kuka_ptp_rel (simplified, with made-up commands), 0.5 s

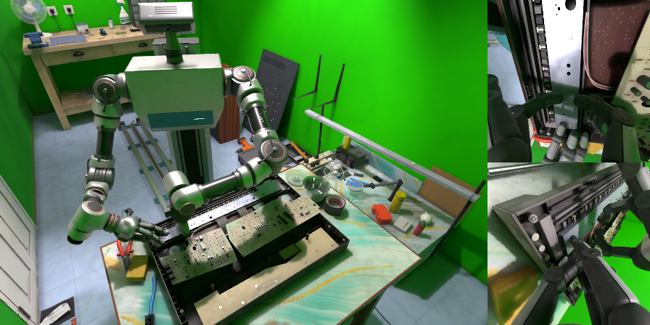R joints 16 16 -8 90 -111 91 94, 513 -106 65, 3 78 -62, -20 61 76, 0, tips 0 25 136, 23 9 156, 0 33 156, -23 9 155. L joints 67 13 -84 83 -105 88 88, 470 -15 63, -11 -4 -99, 94 32 -12, 13, tips 0 16 128, 23 -102 129, 0 -15 131, -23 -103 129. Torso joints 649. Base. Camera 1162 116 882, -79 11 -61, 13 99 0

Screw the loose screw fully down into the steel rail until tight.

R: SET_index({index_x 0.0, index_y -1.0, index_z -1.1})
R: SET_middle({middle_x 0.0, middle_y 1.5, middle_z 0.7})
L: PTP_REL {A1 -4.25, A2 2.47, A3 4.48, A4 5.06, A5 -6.67, A6 -1.34, A7 49.51}
L: GRIP(13.5)
